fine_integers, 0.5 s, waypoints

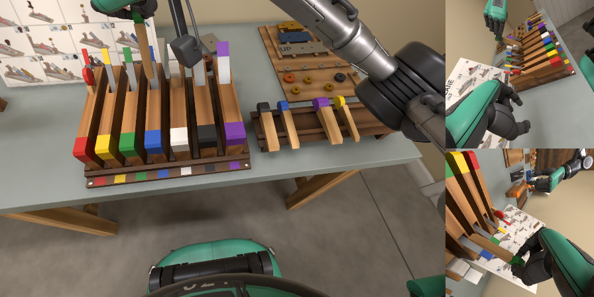R 546 81 1008, 74 -1 -67, 1 100 0, 3, tips 15 33 124, 16 58 125, 7 45 63, -10 42 56, -22 41 51. L 469 397 970, 1 0 -100, -33 94 0, 18, tips 15 -24 125, 15 -70 126, 7 -43 74, -10 -40 66, -21 -39 60. Base. Camera 167 -11 1196, 48 -9 -87, -14 -99 3
54630,8071,100835,78,23089,-86,335,1534,3302,12389,1589,5766,12508,662,4509,6260,-996,4219,5602,-2174,4138,5098,46916,39728,97019,-5328,30908,-35,1805,1477,-2368,12465,1542,-7029,12610,665,-4316,7352,-960,-4050,6632,-2108,-3890,5957,0,0,0

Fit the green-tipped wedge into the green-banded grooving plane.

55348,12674,98521,2,22481,-3,0,1614,4576,11994,1753,4486,12055,658,4507,6245,-1008,4239,5589,-2133,4141,5084,46906,39718,97025,-5330,30906,-53,1838,1493,-2341,12462,1537,-7016,12607,660,-4388,7337,-963,-4057,6647,-2086,-3885,5953,-1,1,0
